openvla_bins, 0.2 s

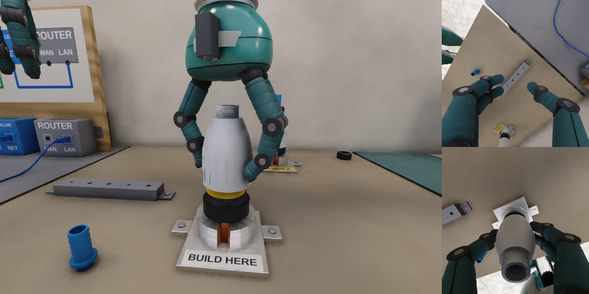R 7 14 222, 1 97 25, 90 10 -43, 47, tips 0 -33 145, 12 31 146, -12 31 146. L -264 -112 261, 1 97 24, -51 -20 84, 39, tips 0 29 145, 12 -27 147, -12 -27 147. Base. Head 6 14. Camera 1016, 0 -97 -25

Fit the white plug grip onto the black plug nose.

128 132 129 128 128 128 66 128 128 128 128 128 128 128 128 128 128 128 128 128 128 128 77 128 128 128 128 128 128 128 128 128 128 128 128 128 128
